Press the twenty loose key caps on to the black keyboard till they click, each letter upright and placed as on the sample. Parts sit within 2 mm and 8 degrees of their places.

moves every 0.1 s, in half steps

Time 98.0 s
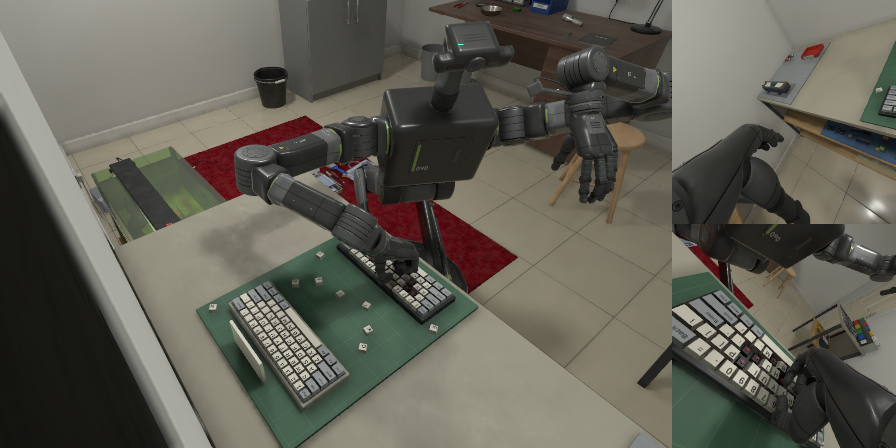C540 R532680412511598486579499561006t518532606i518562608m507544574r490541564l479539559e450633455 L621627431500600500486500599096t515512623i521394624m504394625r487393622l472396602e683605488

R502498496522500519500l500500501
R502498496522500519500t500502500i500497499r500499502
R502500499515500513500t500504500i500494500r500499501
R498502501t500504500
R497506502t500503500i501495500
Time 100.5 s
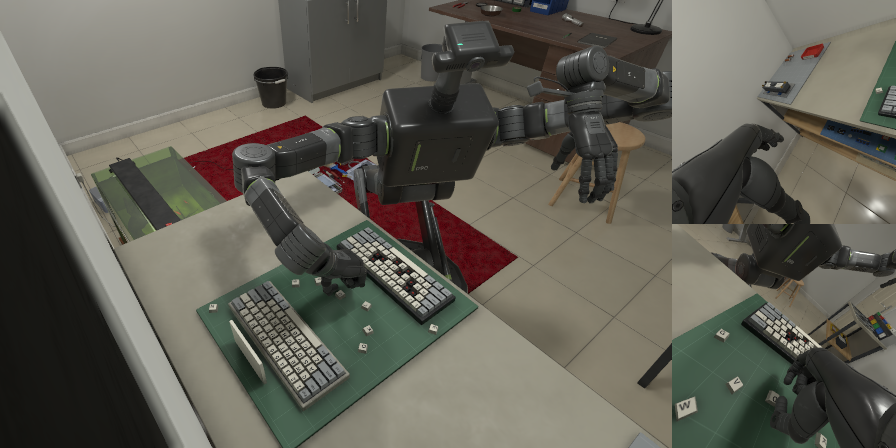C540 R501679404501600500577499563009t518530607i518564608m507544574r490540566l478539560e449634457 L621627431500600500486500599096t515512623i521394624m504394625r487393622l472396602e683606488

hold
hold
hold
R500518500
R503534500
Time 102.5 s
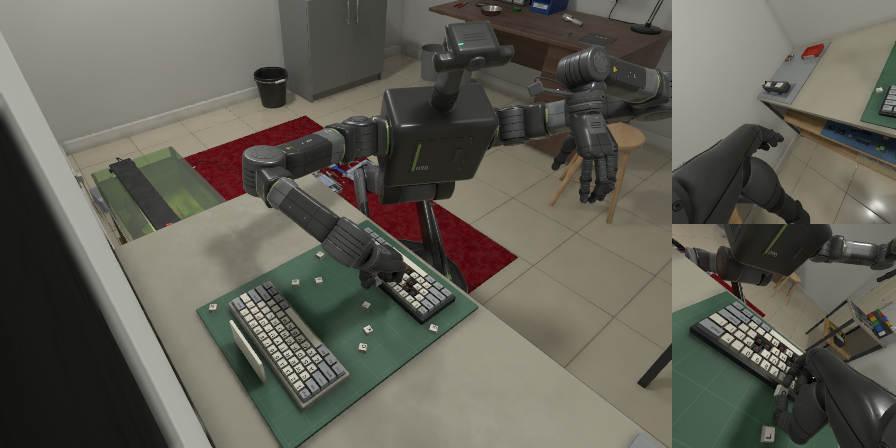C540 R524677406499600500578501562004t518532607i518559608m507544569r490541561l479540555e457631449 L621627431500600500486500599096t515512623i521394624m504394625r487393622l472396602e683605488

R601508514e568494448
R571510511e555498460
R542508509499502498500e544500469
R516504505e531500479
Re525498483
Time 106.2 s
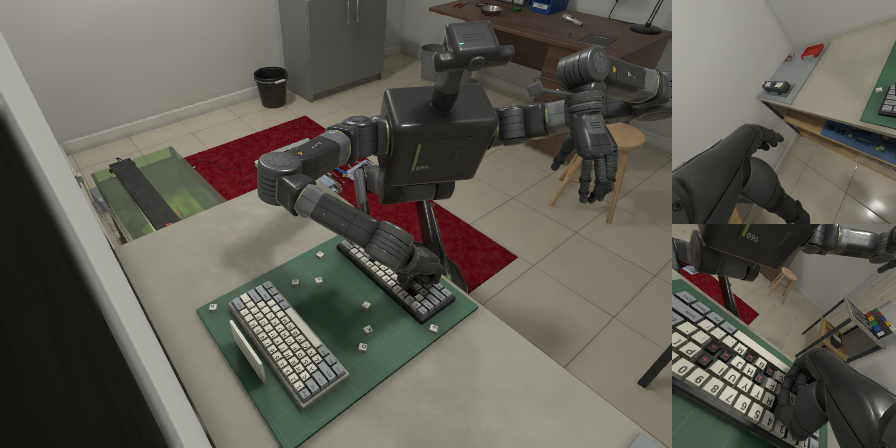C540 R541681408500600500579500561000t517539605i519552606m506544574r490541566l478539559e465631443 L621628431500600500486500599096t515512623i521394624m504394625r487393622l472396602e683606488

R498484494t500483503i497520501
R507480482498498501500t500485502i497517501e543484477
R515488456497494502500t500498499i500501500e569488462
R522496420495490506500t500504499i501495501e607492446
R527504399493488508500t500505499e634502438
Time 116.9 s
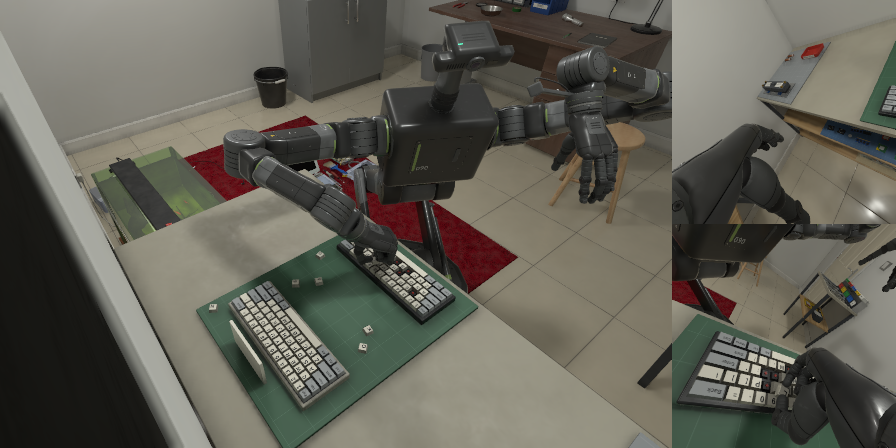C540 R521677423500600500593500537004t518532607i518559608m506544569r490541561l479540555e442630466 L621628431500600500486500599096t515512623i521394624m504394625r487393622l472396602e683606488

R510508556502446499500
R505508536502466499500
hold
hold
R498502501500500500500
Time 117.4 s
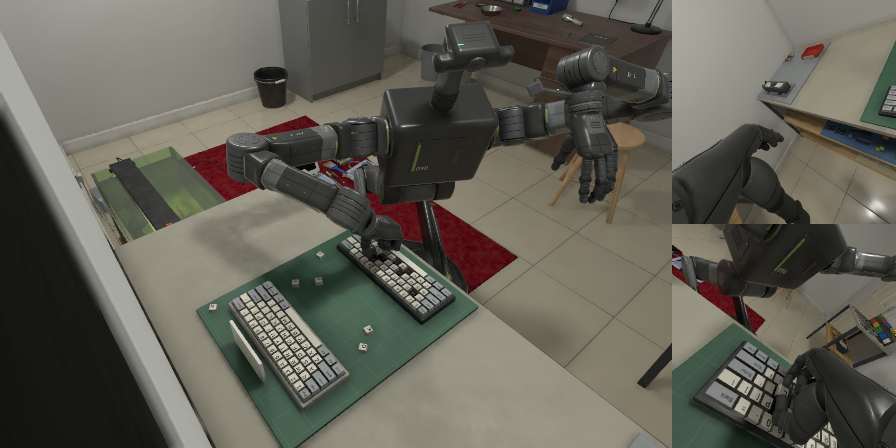C540 R523678431500600500580500561004t518532607i518559608m506544569r490541561l479540555e444630464 L621627431500600500486500599096t515512623i521394624m504394625r487393622l472396602e683606488

hold
hold
R498510501501498502500
R498516501502498503500
R498516501502498503500
R497510502
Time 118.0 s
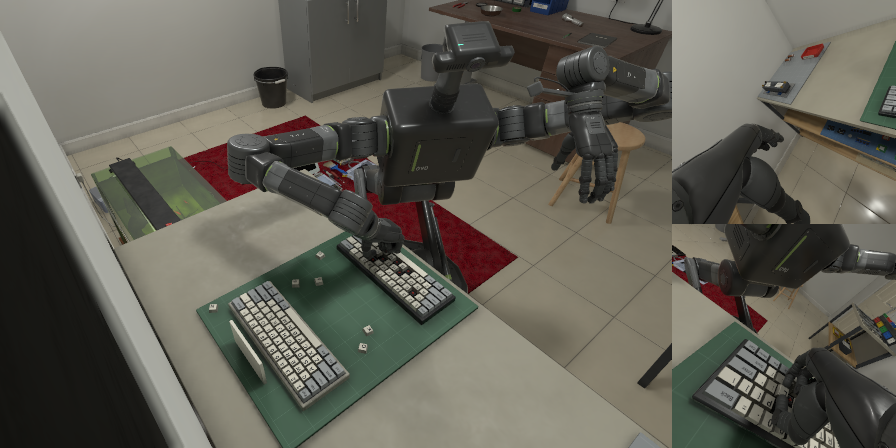C540 R523680431498600501579500561004t518532607i518559608m506544569r490541561l479540555e445630462 L621627431500600500486500599096t515512623i521394624m504394625r487393622l472396602e683606488

hold
R497504502500500500500t500502499
Rt500501500i500499500
R498502501t500499500i500501500
Rt500498500i500502500
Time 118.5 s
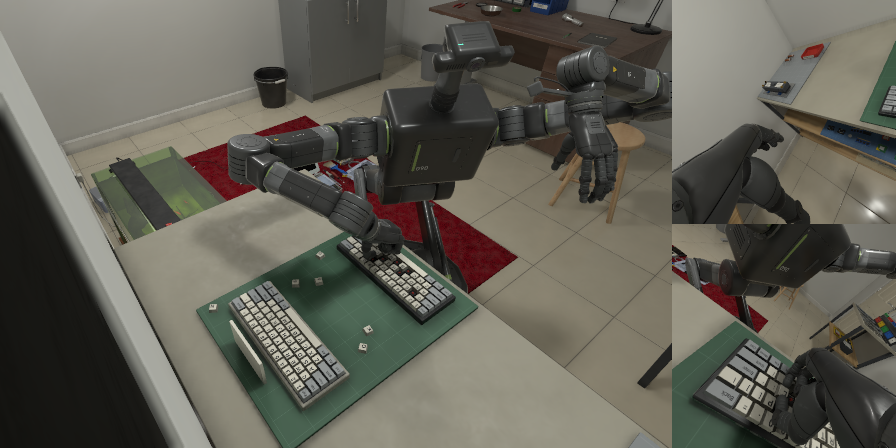C540 R523680431498600502579500562004t518532607i518559608m506544569r490541561l479540555e445630462 L621627431500600500486500599096t515512623i521394624m504394625r487393622l472396602e683606488

hold
Rt500500499
Rt500501500
R497496502499500498500
R498494501
R500492500498500497500i500501500m500500502r500500501l500500501
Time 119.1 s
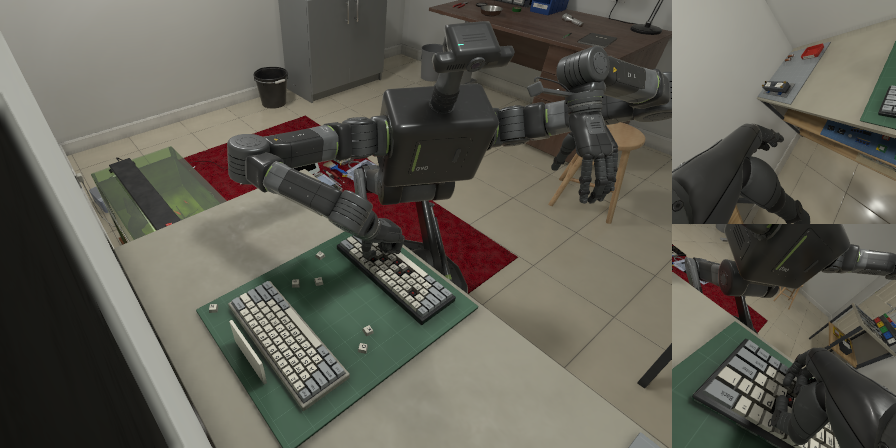C540 R523680431499600501579500562006t518531607i518561608m506544569r490541561l479540555e445630462 L621627431500600500486500599096t515512623i521394624m504394625r487393622l472396602e683606488

R499496498498500497500t500503500i500497500m500500506r500499505l500499504
R497500500t500505500i500495500
R497504502
R497508502t500503500i501495500
R497510502i501495500
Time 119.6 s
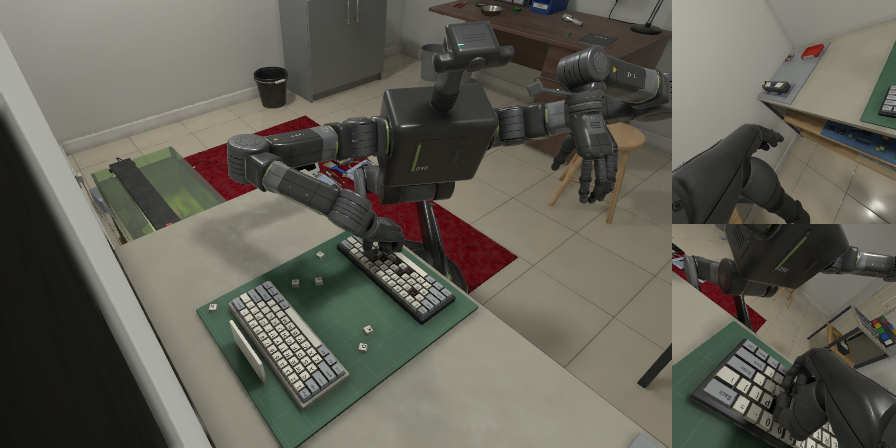C540 R524679431500600500579500562000t518536607i519556608m506543574r491540566l479539559e445631463 L621627431500600500486500599096t515512623i521394624m504394625r487393622l472396602e683606488

R497518502t500502499i501495499e517492479
R497524502t500502499
R497522502t500502500i500498500
Rt500503501
hold
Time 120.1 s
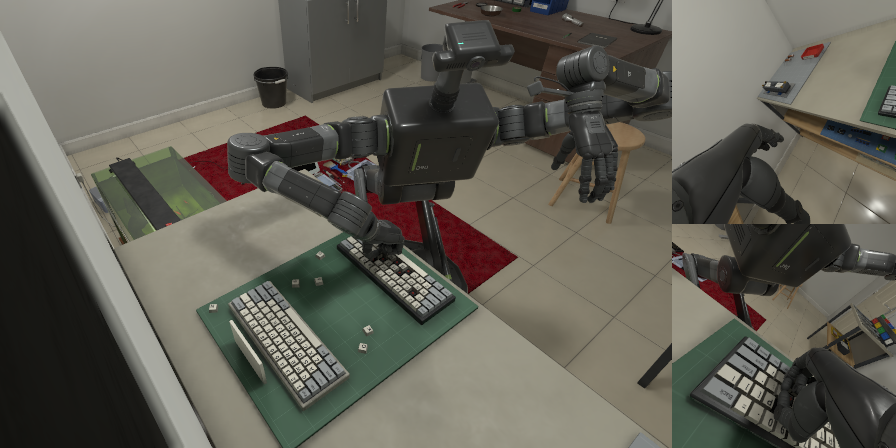C540 R524681431500600500579500561000t517538605i520551606m506543574r491540566l479539559e445630463 L621627432500600500486500599096t515512623i521394624m504394625r487393622l472396602e683606488

hold
Rt500503501
R497510502t500493501i498511502
R497494502t500488503i497516502
R490484503t500486504i497518502
R479482506500498500500t500489502i497515502
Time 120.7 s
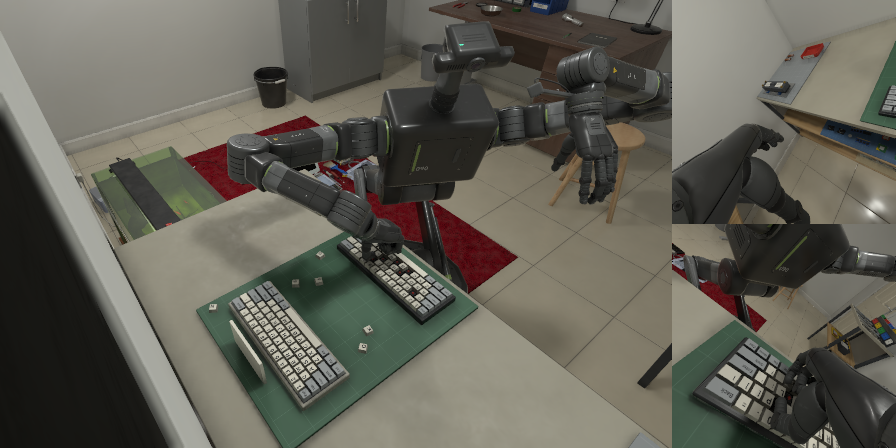C540 R523679431500600500579500562013t517527608i517568608m506544575r491540566l479539559e444630463 L621628431500600500486500599096t515512623i521394624m504394625r487393622l472396602e683606488

R452488509500494500500t500499499i500501500
R421496512500490500500t500504498i500495500
R395500514500488500500i501494500e473510538
R385502517500488500500e474512542
R387504516500488500500e477512540
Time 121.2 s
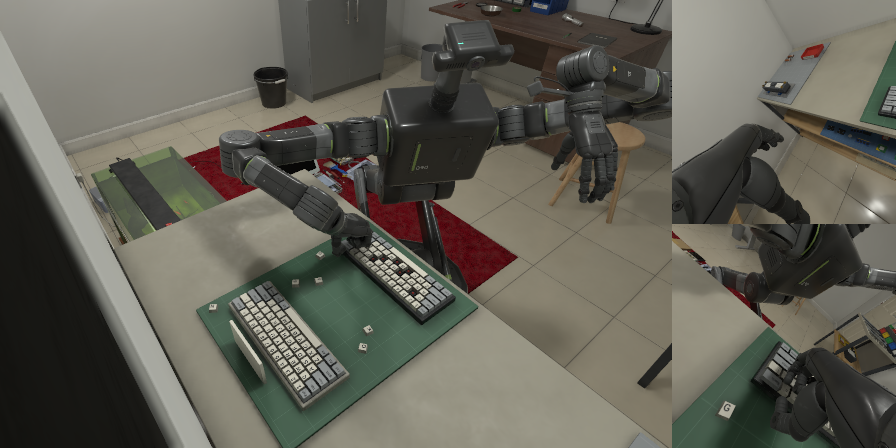C540 R503678434500600500573500568009t517530606i518564608m506544575r491540566l479539559e437634474 L621627431500600500486500599096t515512623i521394624m504394625r487393622l472396602e683605488

R395508514500488500500
R416512511501490502500
R443510508
R469508506501496502500
hold
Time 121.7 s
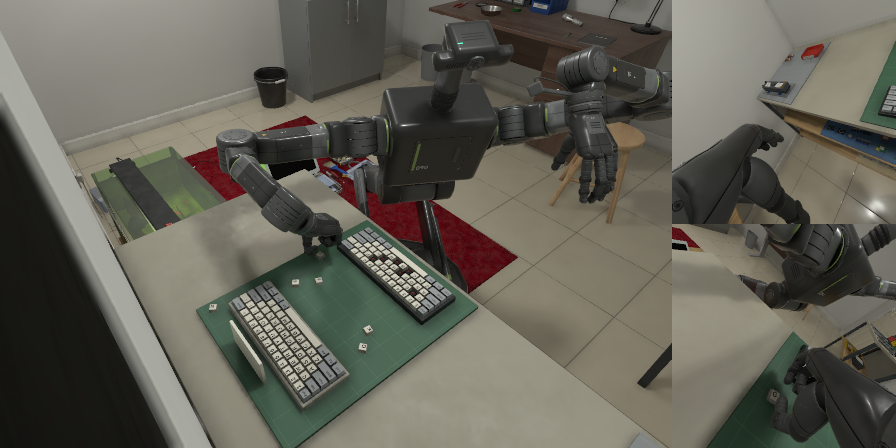C540 R488679436500600501569499572009t517530606i518564608m506544575r491540566l479539559e433638482 L621627431500600500486500599096t515512623i521394624m504394625r487393622l472396602e683605488

hold
hold
R500518500498500501500
R500532500
R500536500
R498530501i500497500
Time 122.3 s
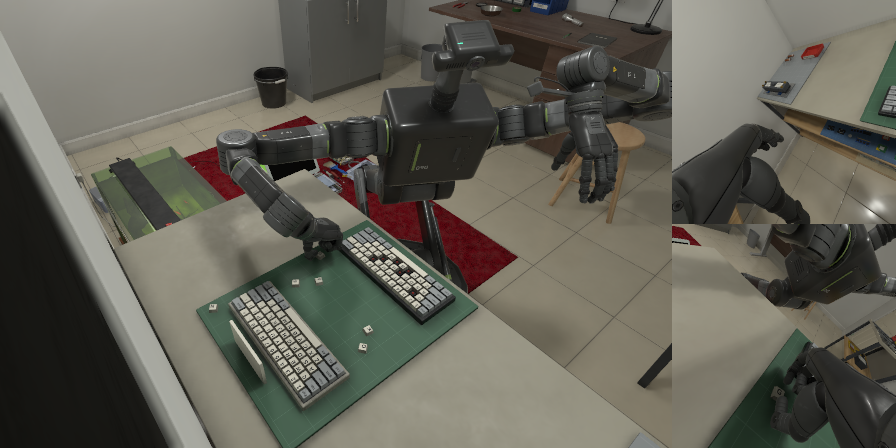C540 R488684435499600500569500572009t517530606i518564608m506544575r491540566l479539559e433639482 L621627431500600500486500599096t515512623i521394624m504394625r487393622l472396602e683605488

R498518501499500498500t500502500i500495500
R497512502t500503500i500495500
Rt500504500i500495500
Ri501495500
Rt500499499i500498498
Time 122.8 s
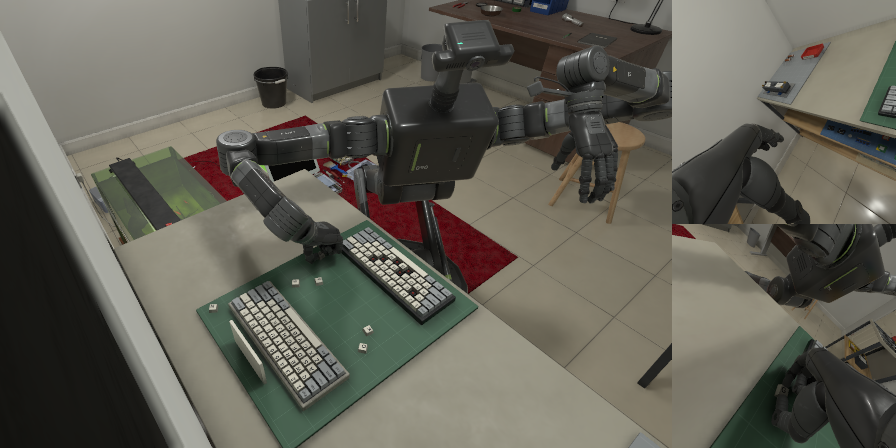C540 R488686435500600500569500572004t517533607i518560609m506543574r491540566l479539559e433639482 L621627431500600500486500599096t515512623i521394624m504394625r487393622l472396602e683605488

R498500501500502500500t501500498i501497497m500500497r499501498l500500498
R503482498500512500500t501502498i501496498r500500497
R510462497500526500500t500504499i500497499m500500497r500500497l500500497
R524452492500550500500i500497499m500500497r500500497
R533456487500574500500
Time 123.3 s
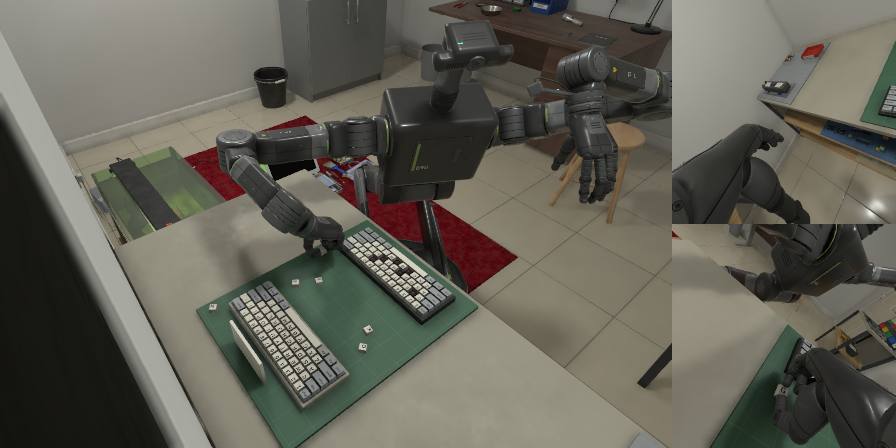C540 R491680434499600500580501560004t518532607i518559608m506544571r490540562l478539556e433639484 L621627431500600500486500599096t515512623i521394624m504394625r487393622l472396602e683605488

R541464484499588498500
R542472483499596498500
R545482483499596498500
R545492483499598498500
R545500483499596498500
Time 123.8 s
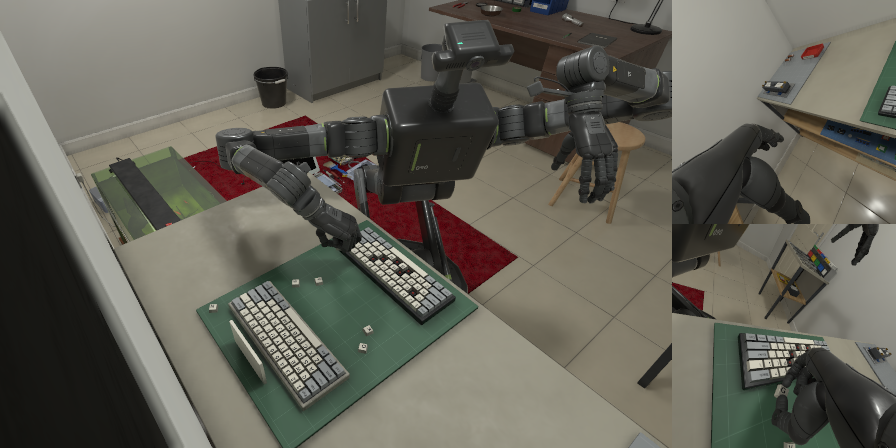C540 R501674430499600500599501488004t517532607i518559608m506544569r490540561l478539556e430642492 L621627431500600500486500599096t515512623i521394624m504394625r487393622l472396602e683605488

R545502483499598498500
R543502485499596498500
R542502483499594498500
R542502483499592498500e521456429 Le508514501
R542502483499592498500
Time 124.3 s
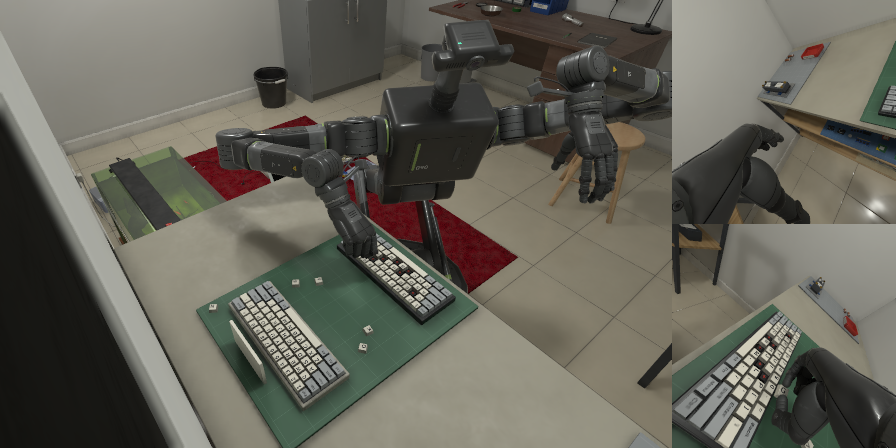C540 R512674425499600500562501421004t517532607i518559608m506544569r490540561l478539556e431640490 L621627431500600500486500599096t515512623i521394624m504394625r487393622l472396602e683606488

R542500483499594498500
R543502485499598498500
R544502482499600498500e599404352
R544502482499600498500e624404353
R545502480500598500500e641412362
